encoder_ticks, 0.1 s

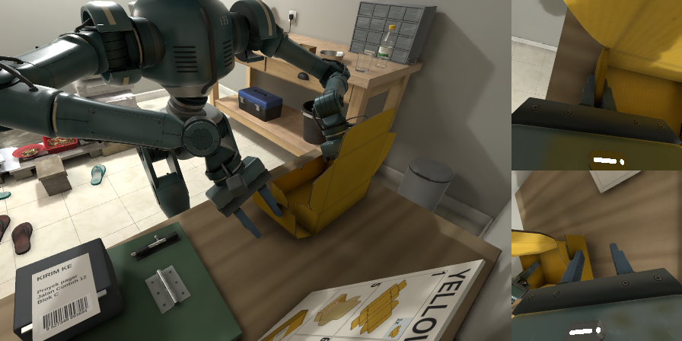R joints 90 48 -104 107 -112 45 74, 533 -132 897, 46 35 -82, 1 -92 -39, 48. L joints 55 44 -68 109 -145 78 63, 530 185 850, 57 2 -82, 2 -100 -1, 9. Torso joints 364. Base. Camera 797 -393 1286, -61 53 -59, 64 77 3
3075,2592,868,3266,770,2564,2893,48,2670,2549,1269,3294,395,2933,2766,9,364,0,0,2048

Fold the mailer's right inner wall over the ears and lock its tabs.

3094,2550,886,3270,774,2590,2937,51,2668,2546,1267,3292,391,2930,2768,7,363,0,0,2048
